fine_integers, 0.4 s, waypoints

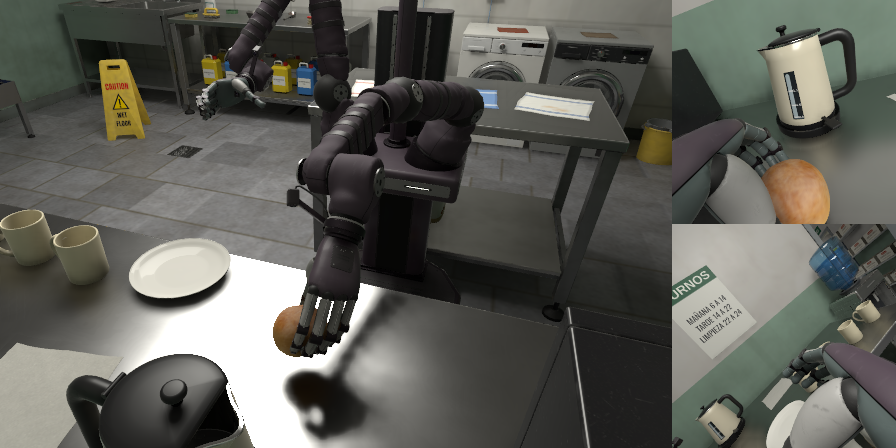R 408 -328 244, 76 63 -16, 64 -76 10, 114, tips 15 -24 137, 21 109 141, 4 109 141, -13 110 136, -28 111 118. L 892 43 77, 22 -29 -93, -93 -34 -11, 73, tips 15 0 139, 21 -88 140, 4 -88 141, -12 -82 136, -28 -77 121. Camera 1350 255 588, -80 -27 -54, -32 95 0
40806,-32765,24439,-19765,-8293,-17500,11420,1511,-2437,13742,2105,10921,14064,394,10946,14055,-1255,10999,13595,-2808,11108,11815,89225,4311,7741,24232,-17309,5377,7257,1482,-44,13939,2091,-8839,14042,405,-8762,14054,-1238,-8191,13576,-2774,-7682,12071

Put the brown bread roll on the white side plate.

40812,-32775,24437,-19763,-8306,-17513,11420,1511,-2436,13742,2106,10920,14064,394,10946,14055,-1255,10998,13595,-2808,11107,11815,86865,-1742,8122,23337,-18280,5251,7139,1466,-128,13930,2095,-8807,14042,406,-8655,14048,-1231,-8147,13571,-2776,-7665,12071
